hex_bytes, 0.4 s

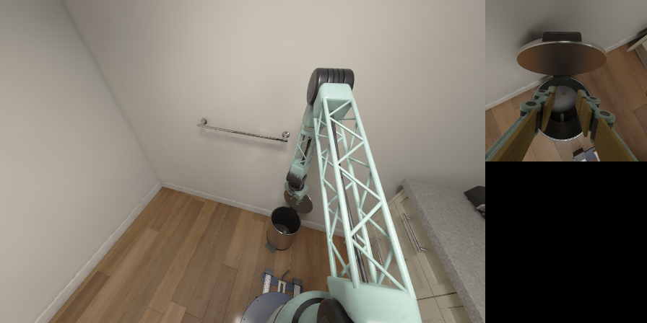R 377 993 653, 24 95 20, 62 1 -78, 40. Base. Camera 1604, 0 69 73, 100 0 0

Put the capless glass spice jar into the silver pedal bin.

8B87E73328177F07BDA8D800800800
